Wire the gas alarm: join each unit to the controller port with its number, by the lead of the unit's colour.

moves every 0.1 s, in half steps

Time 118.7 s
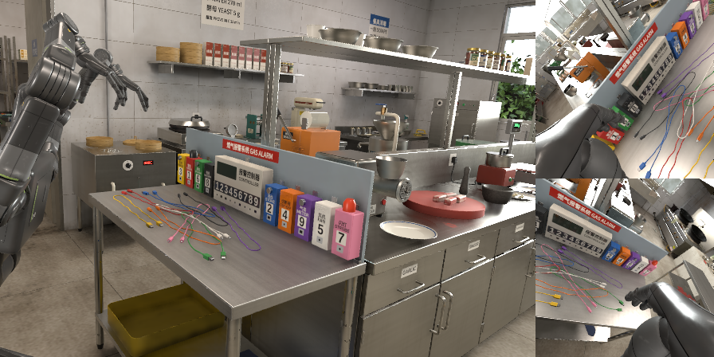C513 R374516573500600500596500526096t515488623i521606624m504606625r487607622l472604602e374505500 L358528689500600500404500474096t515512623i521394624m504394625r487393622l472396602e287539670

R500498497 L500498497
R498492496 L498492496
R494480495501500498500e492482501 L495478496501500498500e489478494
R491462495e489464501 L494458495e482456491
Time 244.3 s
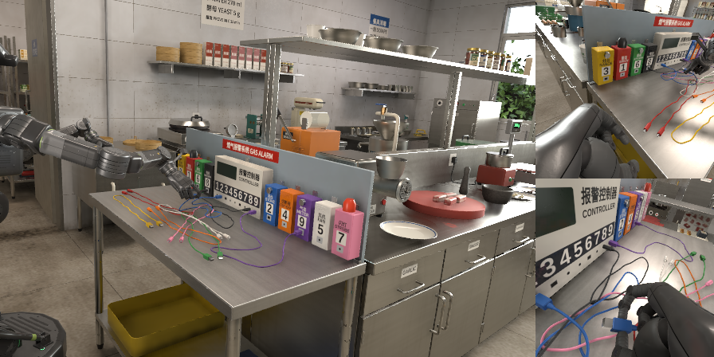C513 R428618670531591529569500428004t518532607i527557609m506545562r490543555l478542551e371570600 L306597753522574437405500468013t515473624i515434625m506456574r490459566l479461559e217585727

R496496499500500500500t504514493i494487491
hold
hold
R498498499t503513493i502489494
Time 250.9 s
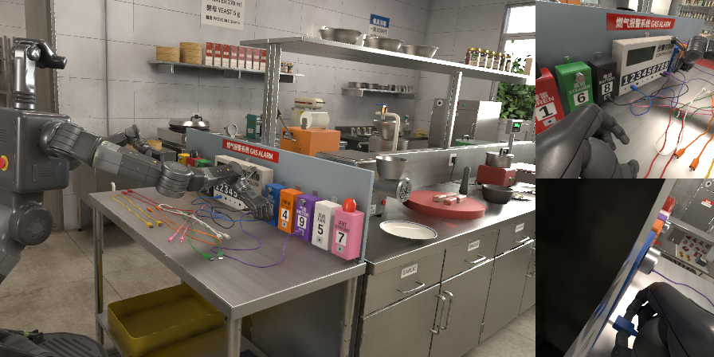C513 R503623627526596514571491430003t519533607i518559608m506545562r490543555l478542551e428574572 L377597711516574435403500476013t515473624i515434625m506456574r490459566l479461559e286585694

R502494504500504500500
R505496506500506500500
R507496510500510500500
R510496513501510498500
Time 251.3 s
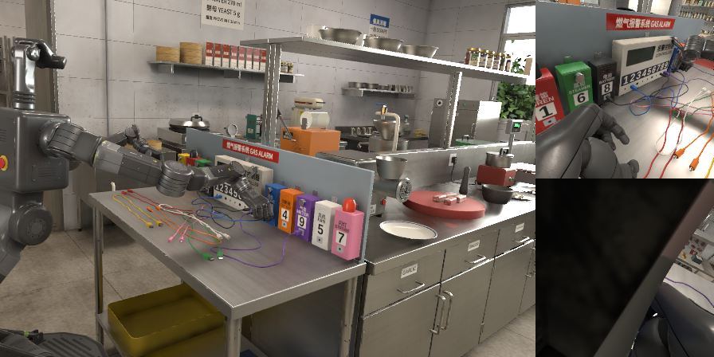C513 R504623628526596512568491427003t518534607i518559609m506545562r490543555l478542551e428574575 L377597711516574435403500476013t515473624i515434625m506456574r490459566l479461559e286585694

R512494514501512498500
R513496515501510498500
R515496514500510500500
R513496515501508498500
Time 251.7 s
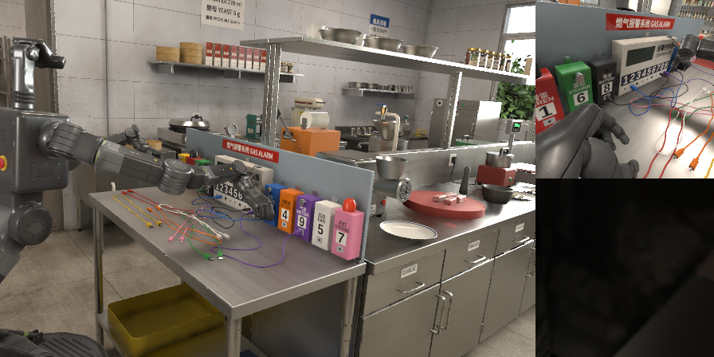C513 R505623629527596510563491423002t515534607i518559609m506545562r490543555l478542551e427574581 L377597711516574435403500476013t515473624i515434625m506456574r490459566l479461559e287585694

R513496515503506500500
R513496515
R510494507503494500500
R500494497501482498500t508525483
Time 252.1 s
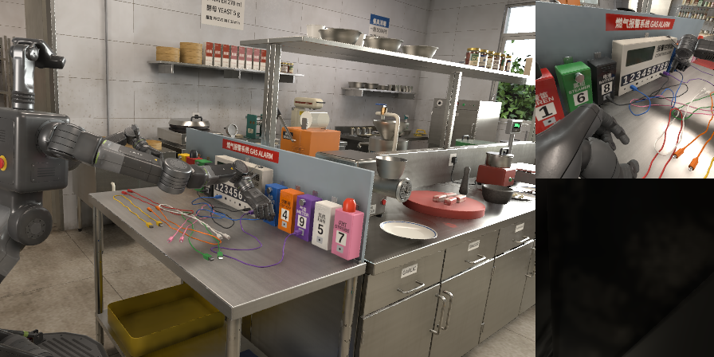C513 R506623630527596511562491422001t513536605i518559609m506545562r490543555l478542551e427574584 L377597711516574435403500476013t515473624i515434625m506456574r490459566l479461559e287585694

R495494494500478500500
R496494495500484500500
hold
hold
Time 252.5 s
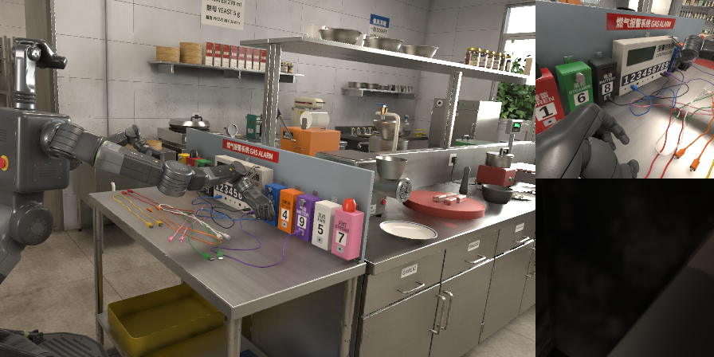C513 R505623630526596513568491428002t515535605i518559609m506545562r490543555l478542551e428574578 L377597711516574435403500476013t515473624i515434625m506456574r490459566l479461559e286585694

hold
Rt504520487i504478485
R500496500t501507496i501491496
Rt500499500i499500500
R497498500t500499500i500501500
Rt500498500i500501500
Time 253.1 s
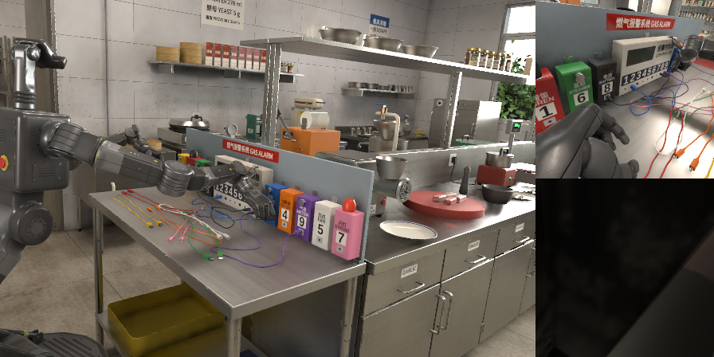C513 R505623630526596513569491428004t515534606i518561609m506545562r490543555l478542551e428574577 L377597711516574435403500476013t515473624i515434625m506456574r490459566l479461559e286585694

R497496498t500498500i500501499
R494478495t500494501i499506499m500499502r500499501l500499501
R484456488t501493502m500499506r500497503
R467434474t502496500i500503499r500499505l501498505e512472449
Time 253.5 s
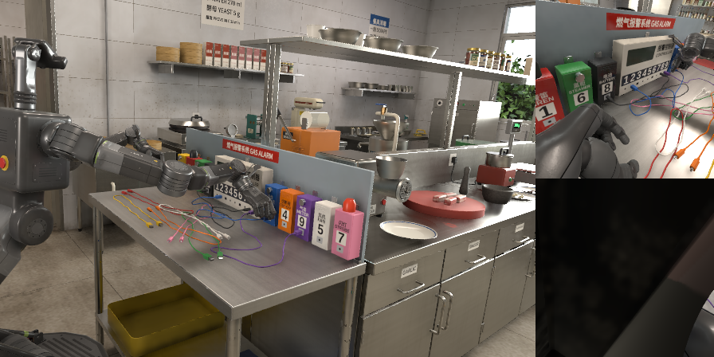C513 R505620629526596513569491428012t515528607i517566608m506544565r490541557l478541551e428574575 L377598711516574435403500476013t515473624i515434625m506456574r490459566l479461559e286585694

R445426463500496500500t502500499m500500506r500499504l501499504
R422436473503478502500m500500506r500500507l501499506
R404454494508458503500t501501500m500500505r500499505
R395476515509442505500r500500504l501499503
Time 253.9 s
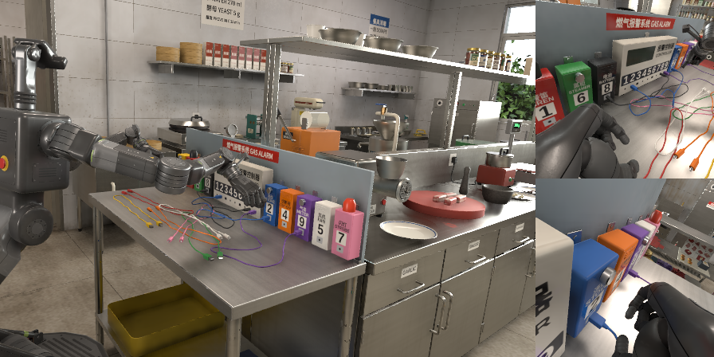C513 R494609624525595517574492434013t517527606i518567608m506544572r490540563l479539557e430568559 L377597711516574435403500476013t515473624i515434625m506456574r490459566l479461559e286585694

R396492531509436505500l500500501
R400500539511432506500m500500501l500500501
R400504542511432506500
R403502541512432507500
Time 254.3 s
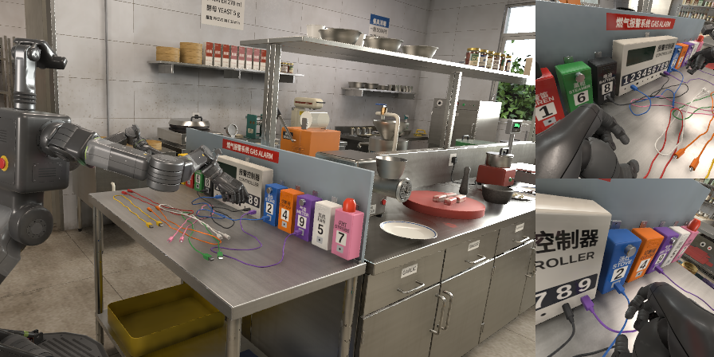C513 R475608630513594530595497468012t517528606i518567608m506544574r490540566l479539559e428563545 L377597711516574435403500476013t515473624i515434625m506456574r490459566l479461559e286585694

R401502543514432505500
R403502541514432505500
R403502541512432504500
R403502544512432504500
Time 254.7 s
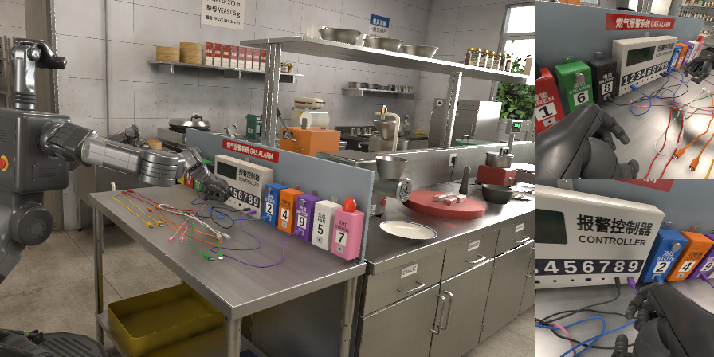C513 R454609640492592540599501517012t517528606i518567608m506544574r490541566l479539560e426558537 L377597711516574435403500476013t515473624i515434625m506456574r490459566l479461559e286585694

R403502544512430504500
R406502544512432504500
R408500540511436506500
R423500534509448505500
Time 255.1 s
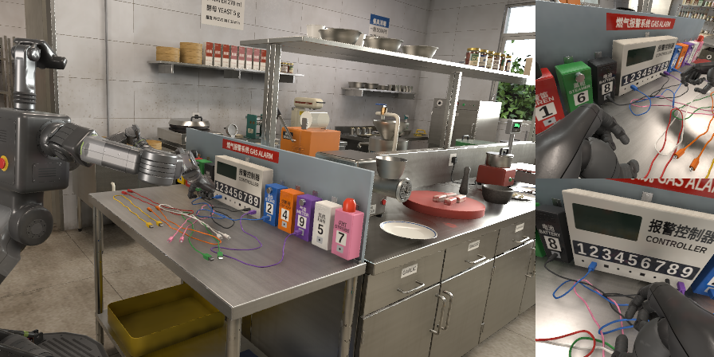C513 R438609647475589539585501553012t517528606i518567608m506544574r490541566l479539560e425558536 L377597711516574435403500476013t515473624i515434625m506456574r490459566l479461559e286585694

R442500526508460503500
R469498514506478502500
R488498506
R497498500500498500500
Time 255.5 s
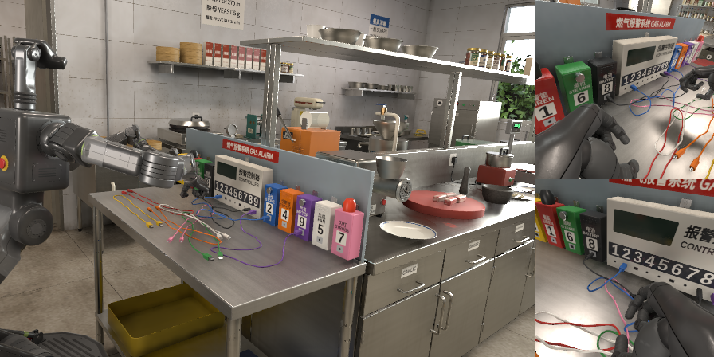C513 R428610651464586536570500571012t517528606i518567608m506544574r490541566l479539560e426559538 L377597711516574435403500476013t515473624i515434625m506456574r490459566l479461559e286585694

hold
hold
hold
B500502500
B501510501
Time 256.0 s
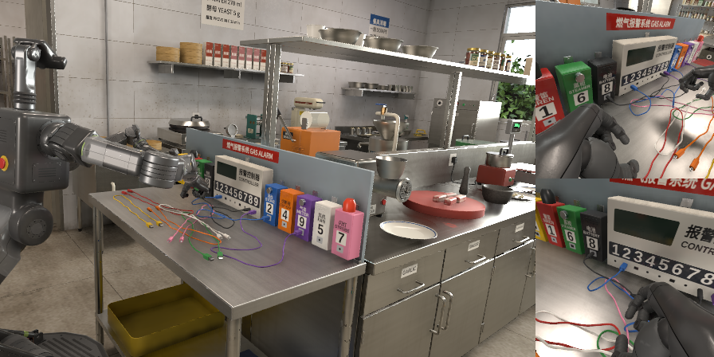C513 R428610651464587535570500571012t517528606i518567608m506544574r490541566l479539560e426559538 L377597711516574435403500476013t515473624i515434625m506456574r490459566l479461559e286585694

R496496499 B502520503
B503531505
B504542507
B505551508
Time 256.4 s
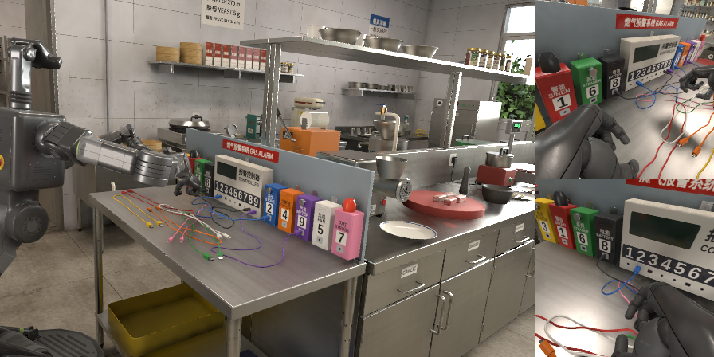C513 R421610658464586535569500572012t517528606i518567608m506544574r490541566l479539560e417560547 L369597717516574435403500475013t515473624i515434625m506456574r490459566l479461559e275585701

B506557509
B507563509
B507568510
B507570510
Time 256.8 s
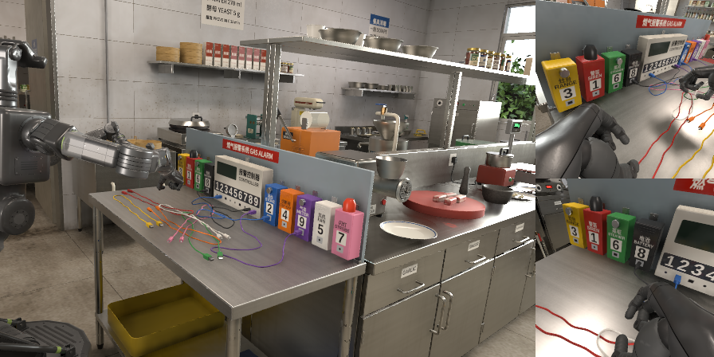C513 R396610678463587534567500574012t517528606i518567608m506544574r490541566l479539560e398559565 L342598736518574436404500473013t515473624i515434625m506456574r490459566l479461559e252585715

B506571511
B506569511
B506567511
B506562510
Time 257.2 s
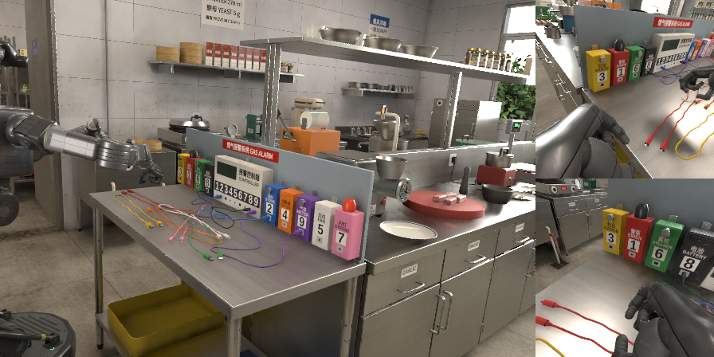C513 R370610698462587532565500576012t517528606i518567608m506544574r490541566l479539560e375559585 L314597755520574436405500469013t515473624i515434625m506456574r490459566l479461559e225585731

B506556508
B505547507
B504538506
B503528504
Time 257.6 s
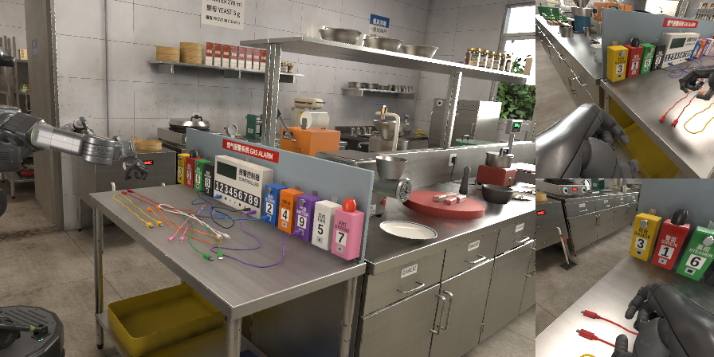C513 R351610713462587531563500578012t517528606i518567608m506544574r490541566l479539560e359559599 L294598768522574437405500467013t515473624i515434625m506456574r490459566l479461559e206585742

B502517502
hold
hold
hold
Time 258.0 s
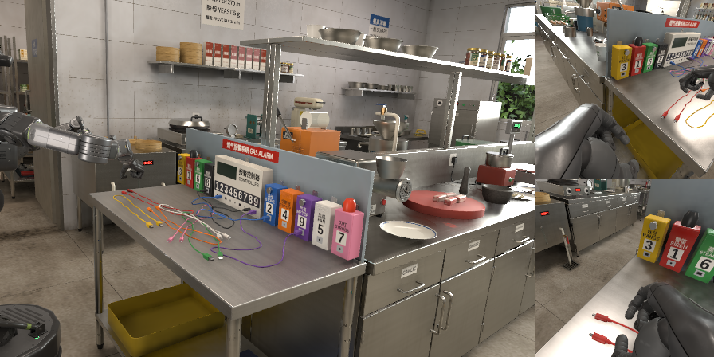C513 R347610715461587531563500578012t517528606i518567608m506544574r490541566l479539560e355559602 L290597770522574437406500467013t515473624i515434625m506456574r490459566l479461559e202585744

hold
hold
hold
hold
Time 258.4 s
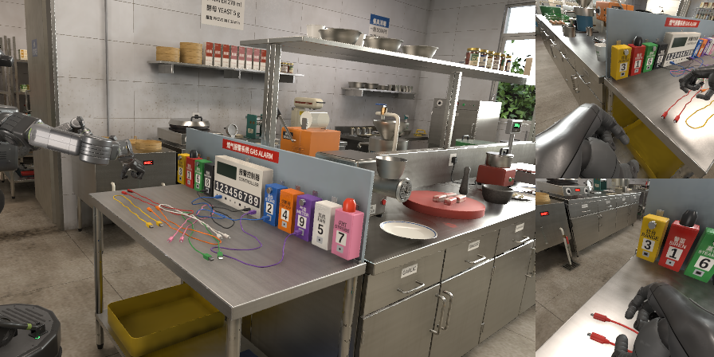C513 R347610715461587532563500578012t517528606i518567608m506544574r490541566l479539560e356559602 L290597770522574437406500467013t515473624i515434625m506456574r490459566l479461559e202585744

hold
hold
R487518507t500503500i500497500
R477542517t501507498i501494498m500500499r500500499l500500499
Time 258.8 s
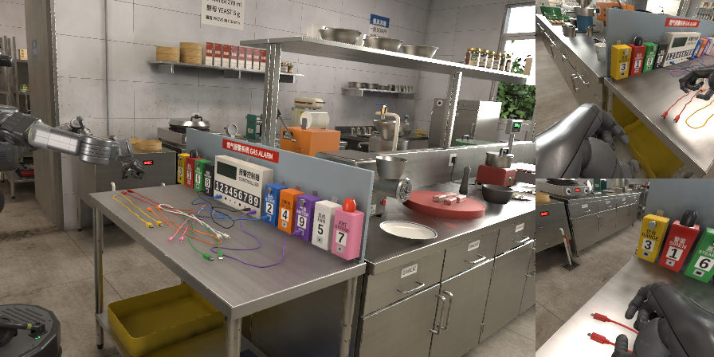C513 R347610715461587532563500578011t517528606i518566608m506544574r490541566l479539560e356560602 L291597770522574437406500467013t515473624i515434625m506456574r490459566l479461559e202585744

R464568528t500501500i500498500m500500501r499500500l501500500
R461576531500502500500t500506497i501493497m500500499r500500499l500500499 L497498500
R462574526t501514493i502486493m500500497r500500497l500500498
R473564519t500498501i500502501m500500501r500500501l500500501
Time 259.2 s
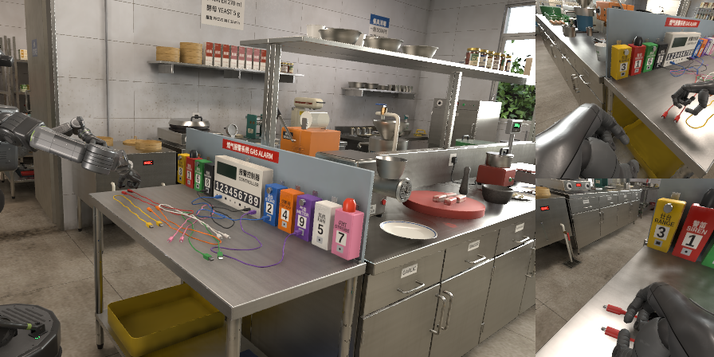C513 R340624721461587531563500577000t518538603i519556604m506543573r490540564l479539558e355570609 L290598770522574437406500467013t515473624i515434625m506456574r490459566l479461559e202585744

R484550511m500500502l500500501
R492538504r500500502
R496522499
hold
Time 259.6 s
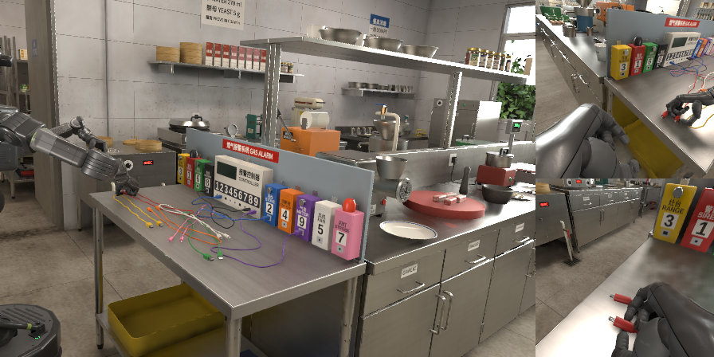C513 R339632722461586532563500577007t518531606i518563607m506543574r490540566l478539559e354575611 L290597770522574437406500467013t515473624i515434625m506456574r490459566l479461559e202585744

hold
Ri499500501
Rt499498501
hold
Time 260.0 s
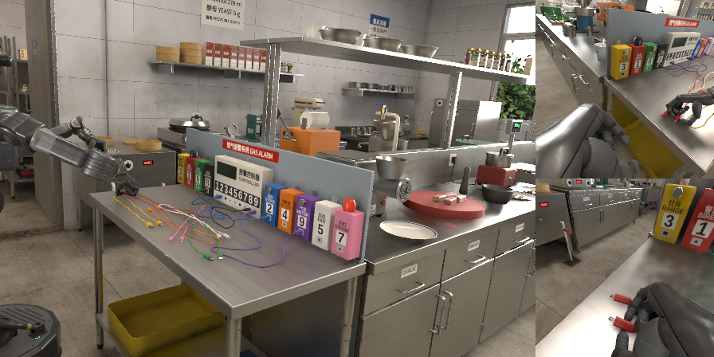C513 R339632722461586532563500577007t518531606i518563608m506543574r490540566l478539559e354575611 L290597770522574437406500467013t515473624i515434625m506456574r490459566l479461559e202585744

Ri499501501
hold
hold
R499504502t499504500i500495500
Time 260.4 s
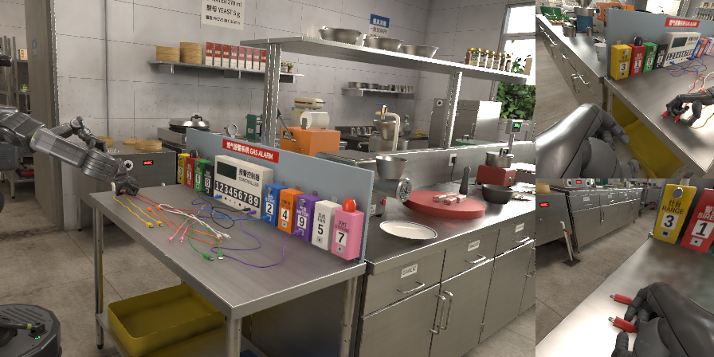C513 R339632722461586532563500577007t518531606i518563608m506543574r490540566l478539559e354575611 L290597770522574437406500467013t515473624i515434625m506456574r490459566l479461559e202585744

R500504503t500504500
Ri501495500
R498506499t500503500i501495500
Rt499501499i500497499
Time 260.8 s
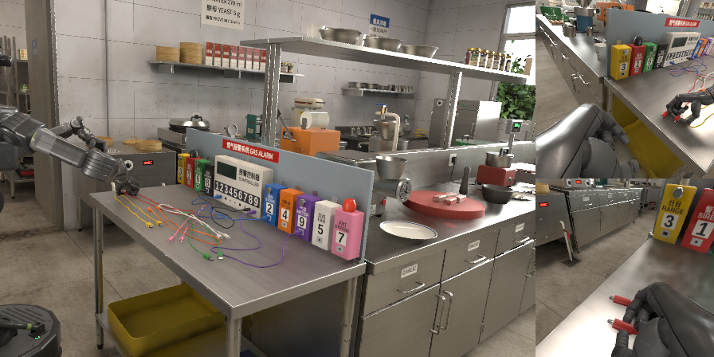C513 R339632723461586532563500577002t518533606i519558608m506543574r490540566l478539559e354575612 L290597770522574437406500467013t515473624i515434625m506456574r490459566l479461559e202585744

Rt500510495i501491495m500500497r500500498l501500498
Rt501517491i503484490r500500497
R498502499t502519489i504483489m500500497r500500497l501501497
R498482499t502519490m500500497r500500497
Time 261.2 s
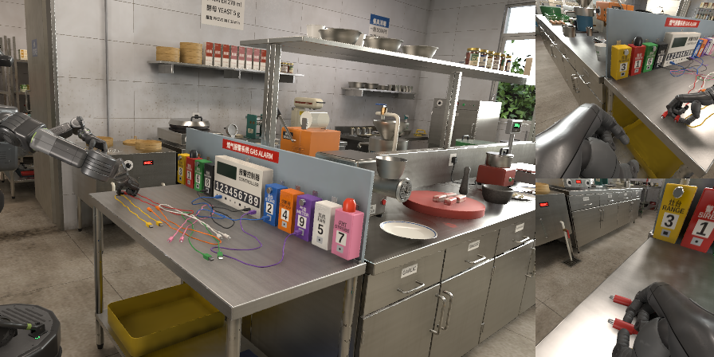C513 R339632723461586532563500577000t518535605i519556606m506543571r490540563l479540557e354575612 L290597770522574437406500467013t515473624i515434625m506456574r490459566l479461559e202585744

R498456499500502500500m500500497r500500497l501500498
R508430499500514500500t501517491i503484491m500500497r500500497l500500498
R519424495498528499500t501512494i503488494m500500497r500500497l500500498
R529440492497542498500t500508496i501492496m500500497l500500498
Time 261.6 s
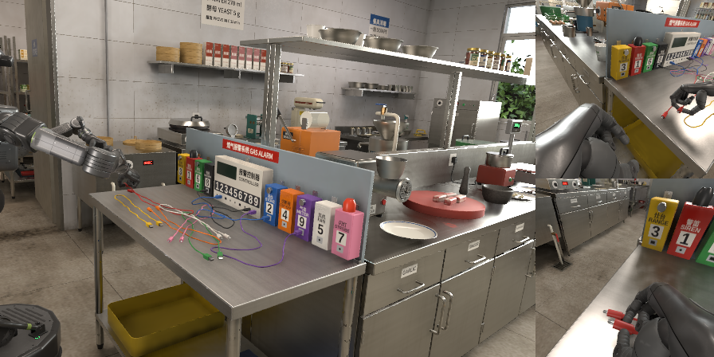C513 R341622723464587534570500572000t518535606i519556607m506544567r490540560l479540554e355572611 L291597770522574437406500467013t515473624i515434625m506456574r490459566l479461559e202585744

R537460491497552498500t501509495i502491495m500500497r500501497l500501498
R541480489497558500500t501512494i502489494m500500497l500501498e500508513
R543490490497560500500t501510495i502491495m500501498l500501498e500514520
R543496490497560500500t501509496m500501498r499501499
